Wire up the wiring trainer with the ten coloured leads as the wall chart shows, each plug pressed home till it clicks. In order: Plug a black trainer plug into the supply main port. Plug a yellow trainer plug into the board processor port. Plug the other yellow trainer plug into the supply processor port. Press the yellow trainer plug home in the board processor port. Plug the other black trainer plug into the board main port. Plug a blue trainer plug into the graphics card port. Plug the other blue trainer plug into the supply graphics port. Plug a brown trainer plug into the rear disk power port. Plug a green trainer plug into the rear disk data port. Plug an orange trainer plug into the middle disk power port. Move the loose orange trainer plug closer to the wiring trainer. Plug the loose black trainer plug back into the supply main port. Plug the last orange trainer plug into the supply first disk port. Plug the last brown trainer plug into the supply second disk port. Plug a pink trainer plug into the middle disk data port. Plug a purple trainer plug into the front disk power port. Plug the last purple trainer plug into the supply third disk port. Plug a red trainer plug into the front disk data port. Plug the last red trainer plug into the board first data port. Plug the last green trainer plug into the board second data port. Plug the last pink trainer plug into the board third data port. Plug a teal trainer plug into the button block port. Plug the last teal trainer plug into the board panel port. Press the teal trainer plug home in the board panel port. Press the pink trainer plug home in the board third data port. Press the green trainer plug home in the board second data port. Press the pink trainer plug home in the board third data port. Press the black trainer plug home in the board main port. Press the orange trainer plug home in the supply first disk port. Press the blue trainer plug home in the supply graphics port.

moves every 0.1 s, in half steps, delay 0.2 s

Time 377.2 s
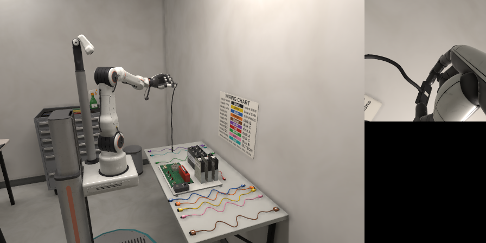C517 R489557677600504492508500600028t523533658i523600657m509564589r485561579l469559572e400529547

R411504458499478504500
R417506462500480503500
R426506464500484503500
R434506468499488502500
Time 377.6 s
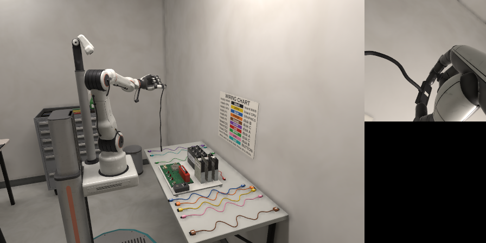C517 R466558669599505516484500599028t523533658i523600657m509564589r485561579l469559572e397531525

R444504474499490502500
R452504477499492502500
R461504482500494503500
R468504485500496503500
